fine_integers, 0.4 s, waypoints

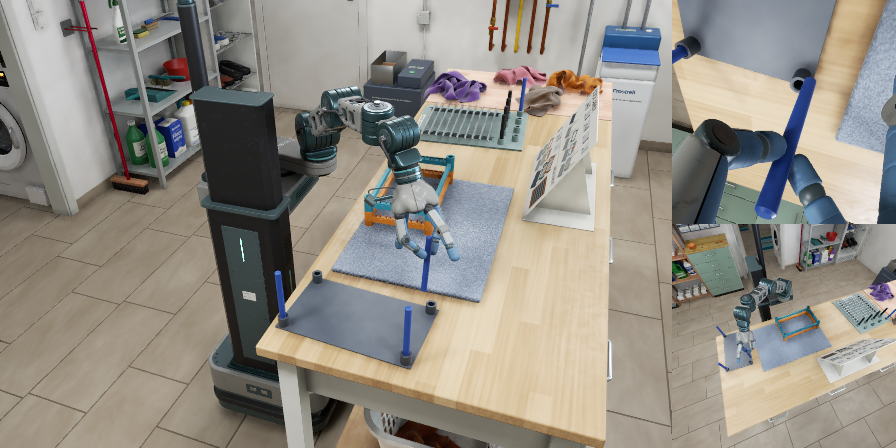R -406 -597 1044, -25 -33 -91, 79 -62 1, 6, tips 0 -11 156, 109 0 150, 0 14 157, -97 0 156. Base. Camera -1457 -818 1812, 77 32 -55, 36 -93 -4
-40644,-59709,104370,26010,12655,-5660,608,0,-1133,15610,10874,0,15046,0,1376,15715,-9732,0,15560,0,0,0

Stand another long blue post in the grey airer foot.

-41383,-60583,103936,26002,12672,-5795,0,0,1889,13402,10936,0,15063,0,-3624,10415,-9740,0,15553,4,0,-5
